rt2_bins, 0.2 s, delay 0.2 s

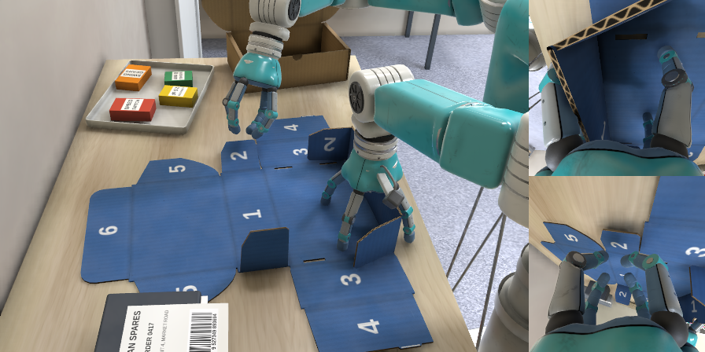R 546 -234 61, 34 41 -85, -65 75 10, 35, tips 0 -24 124, 16 0 121, 0 24 123, -24 0 123. L 402 -19 14, -2 0 -100, 76 64 -1, 126, tips 0 71 124, 70 0 123, 0 -70 123, -71 0 123. Base. Camera 698 552 573, -18 -77 -61, -97 23 0

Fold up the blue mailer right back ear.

0 130 119 121 134 145 136 158 128 128 128 128 128 128 128 128 128 128 128 128 128 128 128 128 128 128 27 128 128 127 128 128 128 128 128 128 129 128 128 128 128 128
